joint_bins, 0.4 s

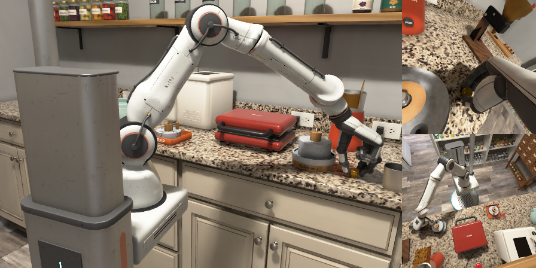R joints 57 27 94 -23 27 17, 445 -588 28, 1 0 -100, 38 -92 0, 22, tips 22 44 176, 34 87 178, 9 88 178, -14 57 87, -30 57 78. Torso joints 494. Base. Camera -655 -477 425, 89 35 -28, 37 -93 1

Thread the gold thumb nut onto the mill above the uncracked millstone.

128 123 125 130 137 121 13 128 128 128 128 128 128 128 128 128 127 129 125 128 129 125 128 128 128 128
